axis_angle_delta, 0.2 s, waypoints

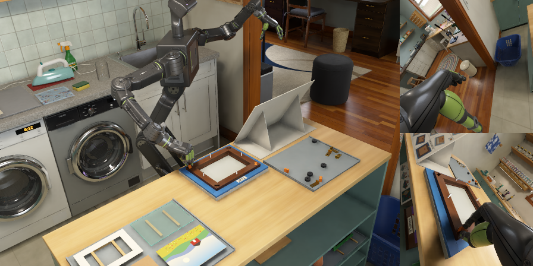R 196 -645 61, 22 -2 -98, 97 8 21, 0, tips 15 40 124, 16 57 126, 6 45 63, -10 43 56, -22 42 51. L 508 338 330, 0 0 -100, -100 0 0, 96, tips 15 12 123, 21 -106 124, 4 -106 125, -13 -107 122, -28 -104 102. Base. Camera 579 -2044 1061, -19 84 -50, 98 19 -6

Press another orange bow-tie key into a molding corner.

right position: 0.2 -0.1 0.0; rotation: -0.11 0.99 0.00 7.0; thumb: 0.2 1.7 -0.7; index: 0.3 -1.8 -0.7; middle: 0.0 -0.1 0.1; ring: 0.0 0.0 0.0; little: 0.1 0.0 0.0
left position: 0.0 0.0 0.0
base: 0.0 0.0 0.0
